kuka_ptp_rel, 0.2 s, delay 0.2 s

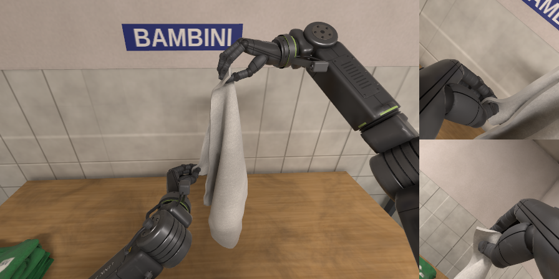R joints 94 38 -55 63 147 -79 -53, 545 -124 1412, -4 71 -70, -3 70 71, 0, tips 15 39 102, 13 50 105, 3 47 104, -11 43 102, -23 45 92. L joints 39 13 -54 119 -19 -71 135, 548 -57 1185, 62 -77 -14, -78 -63 0, 0, tips 13 -39 102, 16 -48 105, 2 -47 104, -10 -42 102, -23 -44 91. Torso joints 815. Base. Head -10 30. Camera 144 -17 1510, 85 -15 -50, -18 -98 0

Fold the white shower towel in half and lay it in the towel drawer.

R: PTP_REL {A1 -0.47, A2 0.26, A3 0.12, A4 0.45, A5 -0.03, A6 0.15, A7 -0.18}
L: PTP_REL {A1 3.05, A2 1.63, A3 1.41, A4 -0.49, A5 8.48, A6 -1.33, A7 -4.67}
L: SET_thumb({thumb_x -0.2, thumb_y -1.4, thumb_z -0.8})
